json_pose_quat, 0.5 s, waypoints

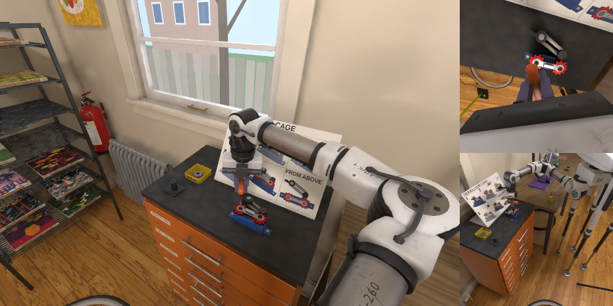R 742 -116 143, 1 0 -100, -22 -98 0, 15. Base. Head -8 33. Camera 258 -12 595, 83 -12 -55, -14 -99 0
{"arm": {"position": [0.742, -0.116, 0.143], "rotation": [0.001, -0.994, 0.111, -0.004], "gripper": 0.015}, "base": [0.000, 0.000, 0.000], "head": [-0.138, 0.577]}

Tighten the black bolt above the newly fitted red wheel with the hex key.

{"arm": {"position": [0.740, -0.117, 0.145], "rotation": [0.001, -0.834, 0.552, -0.004], "gripper": 0.000}}
